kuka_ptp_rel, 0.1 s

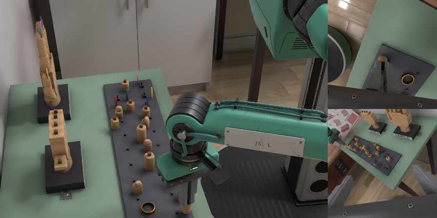R joints 85 71 -69 135 -76 46 -159, 458 -142 261, 31 77 -55, 75 -56 -36, 110. L joints -62 86 57 117 86 -86 -47, 413 523 48, 0 0 -100, 94 33 0, 6. Torso joints 547. Base. Camera 519 1161 787, -7 -78 -62, -100 10 0

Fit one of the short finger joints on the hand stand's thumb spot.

L: PTP_REL {A1 1.44, A2 0.36, A3 0.88, A4 -0.15, A5 1.15, A6 -2.04, A7 0.11}
L: GRIP(0.4)
